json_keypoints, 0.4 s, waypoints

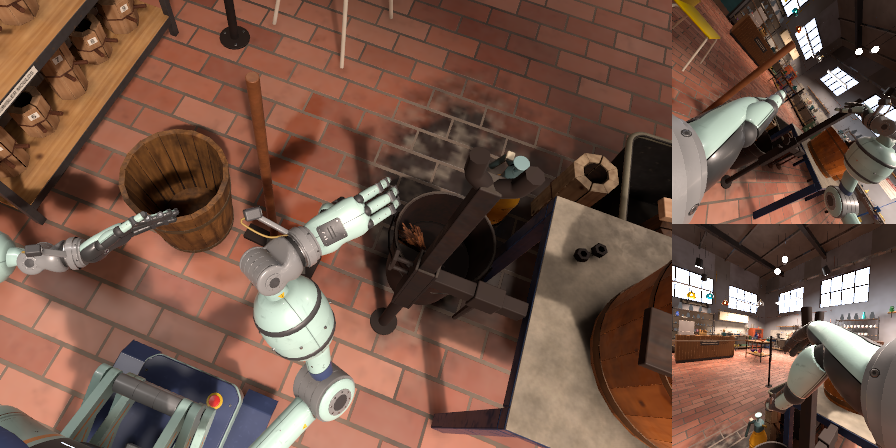R 665 -311 998, 81 -15 -56, 32 -70 65, 80, tips 15 -1 124, 21 94 125, 4 94 126, -12 95 122. L 468 46 800, -10 -100 0, -99 10 3, 28, tips 55 -104 75, 26 -140 101, 5 -154 102, -18 -145 97. Camera 291 -354 1719, 39 8 -92, 36 -93 7
{"right": {"points": [567.5, -292.5, 1065.1, 649.2, -276.2, 965.3, 680.8, -345.7, 1029.8], "thumb": [14.5, -0.8, 124.3], "index": [20.8, 94.0, 125.4], "middle": [4.4, 94.4, 125.5], "ring": [-12.5, 95.1, 121.5]}, "left": {"points": [479.9, 165.8, 799.6, 444.0, 48.8, 800.8, 492.0, 44.0, 799.5], "thumb": [55.3, -103.7, 74.7], "index": [26.0, -140.1, 101.2], "middle": [4.8, -153.8, 102.0], "ring": [-18.0, -144.7, 97.4]}}

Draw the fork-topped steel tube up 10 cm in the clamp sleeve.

{"right": {"points": [614.1, -222.5, 1015.2, 663.4, -250.0, 898.1, 716.7, -290.1, 972.6], "thumb": [14.6, -0.7, 124.3], "index": [20.9, 93.8, 125.4], "middle": [4.4, 95.1, 125.0], "ring": [-12.5, 94.9, 121.6]}, "left": {"points": [479.9, 166.0, 799.7, 443.8, 49.0, 800.8, 492.3, 44.2, 799.5], "thumb": [55.3, -103.7, 74.6], "index": [26.8, -142.6, 97.9], "middle": [4.8, -153.9, 102.1], "ring": [-18.0, -144.8, 97.4]}}
